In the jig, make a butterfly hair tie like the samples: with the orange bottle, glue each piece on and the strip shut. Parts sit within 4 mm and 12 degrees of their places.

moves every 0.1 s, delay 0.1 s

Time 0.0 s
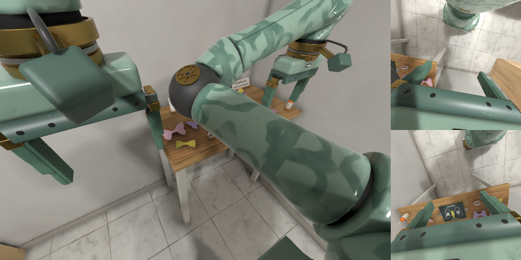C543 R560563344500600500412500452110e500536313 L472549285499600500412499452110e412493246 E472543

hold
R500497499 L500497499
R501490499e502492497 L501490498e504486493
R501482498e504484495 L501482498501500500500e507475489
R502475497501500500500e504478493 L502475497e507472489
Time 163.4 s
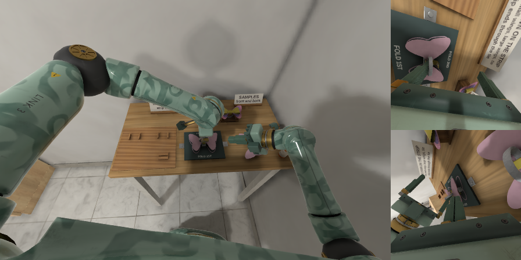C553 R534628333426557536552582475000e586614244 L508630351498588547494453588110e446546318 E507553

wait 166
L500498498
L500497497
L500495496
L500493494
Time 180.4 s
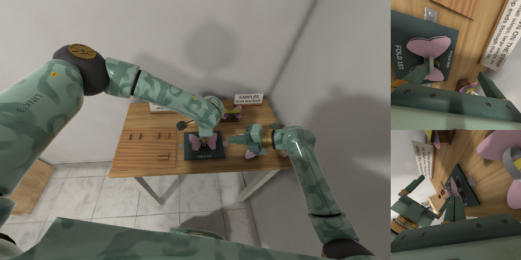C553 R534628333426557536552582475000e586614244 L508629350498588547494453588110e446545318 E507553

L500490490499500501500
L500489487497500501500
L501493487491500500500
L500499489486500499500
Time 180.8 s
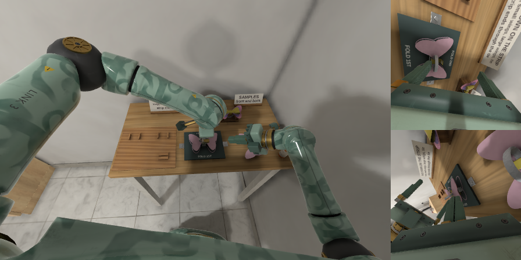C553 R534628333426557536552582475000e586614244 L508626346497589545495454589110e446542318 E507553

L500502489483500499500
L501502489482500499500
L501502489482500499500
L501502489482500499500e498505499
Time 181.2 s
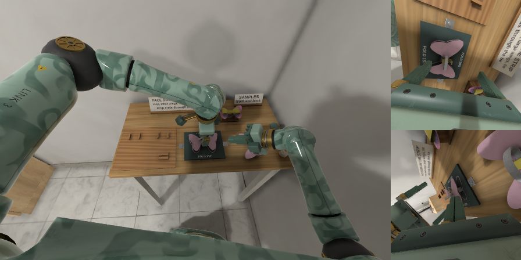C553 R534628333426557536552582475000e586614244 L508626341498597523494477597110e443543318 E507553

L500501488482500499500e500505499
L500499489482500499500
L501498489482500499500
L501496490482501499500
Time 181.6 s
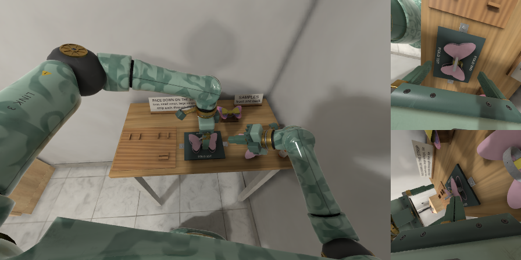C553 R534628334426557536552582475000e586614244 L508627337500600496494504600110e444546318 E507553

L501495490482501499500
L500495489482500499500
L500494490484500499500
L500495492486500499500
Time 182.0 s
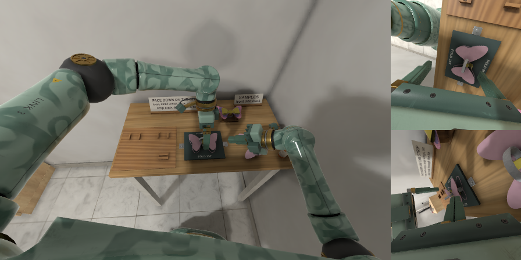C553 R534628334426557536552582475000e586614244 L508625332501595469495531595110e446550318 E507553

L501497492489500499500
L500499492493500500500
L500501492497500500500
L500502492
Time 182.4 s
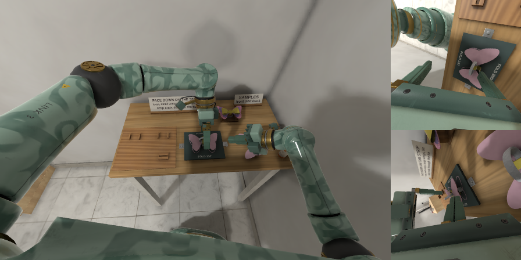C553 R534628333426557536552582475000e586614244 L509624329502589454496546588110e449553317 E507553

L500502494
hold
hold
hold
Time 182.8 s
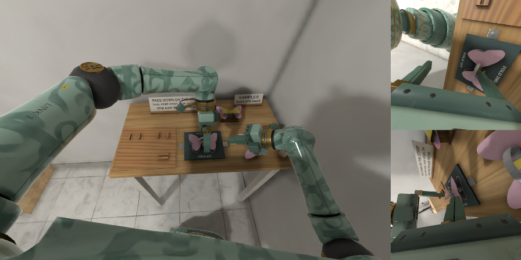C553 R534628334426557536552582475000e586614244 L509625327503588453496547588110e448554317 E507553

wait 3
L500500498
L500500496500499500500
L500500496
L500499497
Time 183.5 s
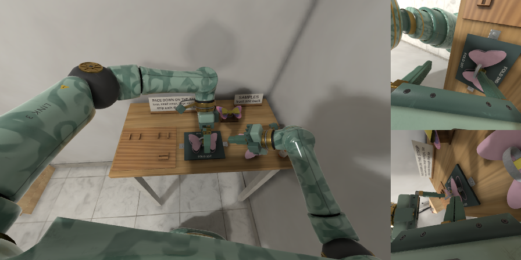C553 R534628334426557536552582475000e586614244 L509625326503588453495547588110e447554317 E507553

L500499497
hold
hold
hold
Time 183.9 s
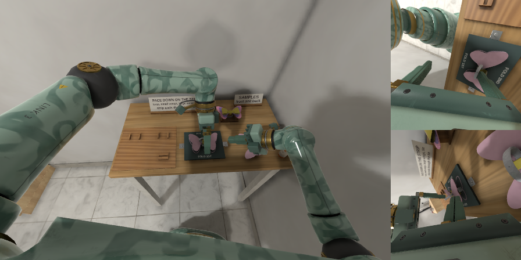C553 R534628334426557536552582475000e586614244 L509625325503588453495547588110e447554317 E507553

L500500499
hold
hold
hold
L499499502
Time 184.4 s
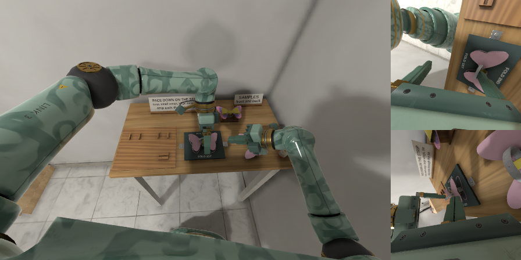C553 R534628334426557536552582475000e586614244 L509625325503588453495547588110e447554317 E507553

L499500506
L500502511
L500506515
L499510513
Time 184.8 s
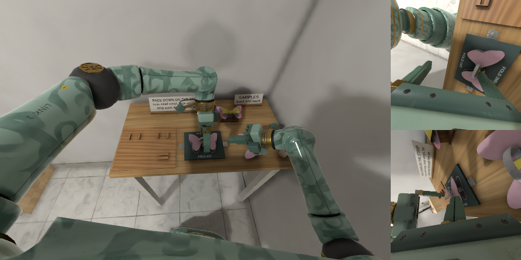C553 R534628334426557536552582475000e586614244 L509625328503588453495547588110e448554317 E507553

L500513508500501500500
L500512503e505513497
L500510499
hold
